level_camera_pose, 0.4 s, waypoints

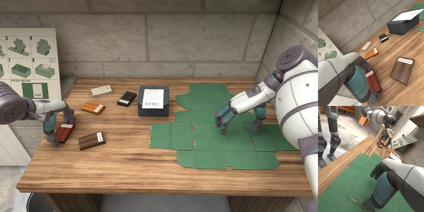R 265 504 474, 3 100 0, -100 3 3, 85, tips 21 6 154, 30 110 154, 6 111 154. L -348 537 497, 0 100 0, -17 0 -99, 81, tips 22 -9 154, 29 -110 155, 6 -110 154. Base. Camera 1379, -1 65 76, 100 1 0
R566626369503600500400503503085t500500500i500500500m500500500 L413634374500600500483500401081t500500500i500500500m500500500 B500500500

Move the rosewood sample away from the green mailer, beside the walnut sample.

R566626369503600500400503503084m500501500 L413627374500600500483500401083i501499500m500499500 B500501500
